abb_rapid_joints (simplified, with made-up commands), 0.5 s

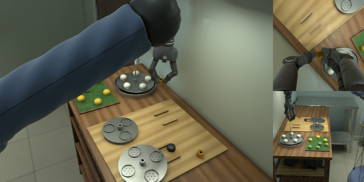R joints 118 24 -124 74 -76 32 17, 927 -219 148, -1 2 -100, -50 87 3, 14, tips 0 -18 176, 15 18 178, -15 19 178. Torso joints 578. Base. Camera 160 -738 710, 62 54 -57, 68 -74 3
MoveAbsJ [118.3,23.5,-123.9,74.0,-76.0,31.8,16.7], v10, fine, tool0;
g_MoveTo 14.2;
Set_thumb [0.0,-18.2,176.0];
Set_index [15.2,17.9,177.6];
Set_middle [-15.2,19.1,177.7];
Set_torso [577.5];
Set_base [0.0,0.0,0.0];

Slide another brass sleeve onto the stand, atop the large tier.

MoveAbsJ [120.1,12.0,-127.2,67.0,-73.3,39.7,21.3], v300, fine, tool0;
g_MoveTo 0.1;
Set_thumb [0.0,-2.5,169.2];
Set_index [15.2,6.0,173.5];
Set_middle [-15.2,5.3,172.8];
